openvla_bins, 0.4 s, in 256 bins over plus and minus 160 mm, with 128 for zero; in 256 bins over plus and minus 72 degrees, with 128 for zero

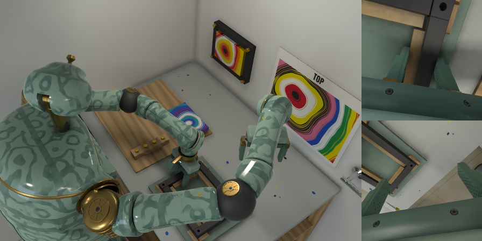R 250 113 1072, -1 68 73, 100 3 -2, 110. L 1 215 1276, -16 74 65, -56 -61 56, 39. Base. Camera 1118, 0 -68 -74

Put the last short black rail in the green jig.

128 128 128 128 128 128 255 128 129 128 128 128 128 121 128 128 128
